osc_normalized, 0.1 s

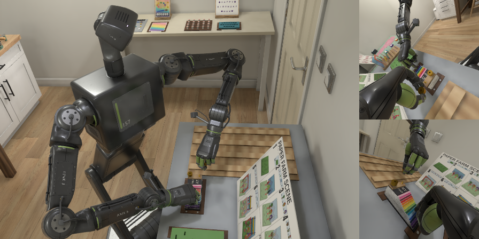R 330 32 42, -2 40 -92, 41 84 36, 0, tips 21 44 80, 17 48 125, 6 44 74, -10 40 66, -22 38 60. L 281 165 96, 0 1 -100, -27 96 1, 14, tips 15 -30 124, 23 -60 125, 6 -58 125, -10 -42 56, -22 -42 51. Base. Camera 914 -488 1069, -59 51 -63, 69 72 -7

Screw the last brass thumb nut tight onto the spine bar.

[0.001, -0.003, 0.000, 0.000, 0.000, 0.000, 1.00, 0.000, 0.000, 0.000, 0.000, 0.000, 0.000, 0.000, 0.000, 0.000, 0.000, 0.000, 0.000, 0.000, 0.000, 0.000, 0.023, -0.056, -0.007, 0.000, 0.000, 0.000, 1.00, 0.000, 0.000, 0.000, 0.000, 0.000, 0.000, 0.000, 0.000, 0.000, 0.000, 0.000, 0.000, 0.000, 0.000, 0.000, 0.000, 0.000, 0.000]
